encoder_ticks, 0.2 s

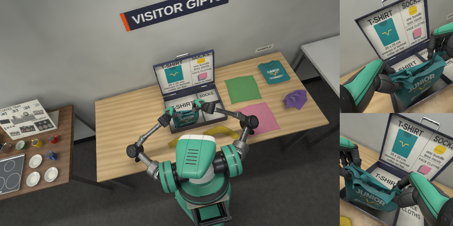R joints 97 46 -44 122 70 -95 68, 515 -87 1010, 6 31 -95, 100 5 7, 4, tips 16 33 126, 25 52 126, 8 53 127, -12 48 122, -28 49 109. L joints 99 41 -47 122 68 -95 70, 511 55 1012, 6 -32 -95, -99 8 -9, 4, tips 15 -33 126, 21 -52 126, 3 -52 126, -13 -48 122, -28 -49 109. Torso joints 109. Base. Camera -159 42 2270, 48 4 -87, -21 -96 -16
3156,2570,1543,3438,2842,966,2819,4,16,33,126,25,52,126,8,53,127,-12,48,122,-28,49,109,3178,2518,1513,3431,2822,968,2842,4,15,-33,126,21,-52,126,3,-52,126,-13,-48,122,-28,-49,109,109,0,0,2048

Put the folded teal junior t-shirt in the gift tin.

3151,2572,1544,3439,2846,968,2817,0,19,70,109,19,35,118,5,39,120,-12,47,122,-28,49,109,3175,2519,1511,3432,2823,967,2842,0,19,-72,109,19,-33,118,5,-41,121,-13,-47,122,-28,-49,109,109,0,0,2048
